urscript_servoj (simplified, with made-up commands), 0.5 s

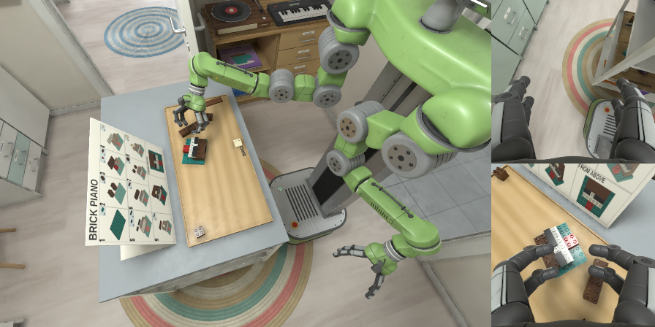R joints 22 -7 86 31 70 -113 69, 595 -257 104, 44 42 -79, 69 -73 -1, 48, tips 18 -34 136, 18 29 130, -18 31 132, -18 -29 131. L joints 100 -66 66 105 74 -121 54, 167 421 -10, 52 16 -84, 27 -96 -2, 126, tips 18 74 147, 18 -74 147, -18 -74 147, -18 74 147. Torso joints 635. Base. Camera 542 343 835, -15 -46 -88, -96 30 1
right: servoj([0.3756, -0.1177, 1.4942, 0.5368, 1.2282, -1.9677, 1.2050])
right: rq_move(159)
right: set_thumb([0.018, -0.034, 0.136])
right: set_index([0.018, 0.029, 0.130])
right: set_middle([-0.018, 0.031, 0.132])
right: set_ring([-0.018, -0.029, 0.131])
left: servoj([1.7367, -1.1569, 1.1488, 1.8367, 1.2972, -2.1200, 0.9510])
left: rq_move(0)
left: set_thumb([0.018, 0.074, 0.147])
left: set_index([0.018, -0.074, 0.147])
left: set_middle([-0.018, -0.074, 0.147])
left: set_ring([-0.018, 0.074, 0.147])
set_torso([0.635])
set_base([0.000, 0.000, 0.0000])

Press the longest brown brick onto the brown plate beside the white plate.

right: servoj([0.4275, -0.1792, 1.4317, 0.6198, 1.0187, -1.6889, 1.2745])
right: rq_move(169)
right: set_thumb([0.018, -0.031, 0.130])
right: set_index([0.018, 0.030, 0.131])
right: set_middle([-0.018, 0.029, 0.131])
right: set_ring([-0.018, -0.030, 0.131])
left: servoj([1.7362, -1.1564, 1.1481, 1.8366, 1.2964, -2.1191, 0.9507])
set_base([0.000, 0.000, 0.0003])
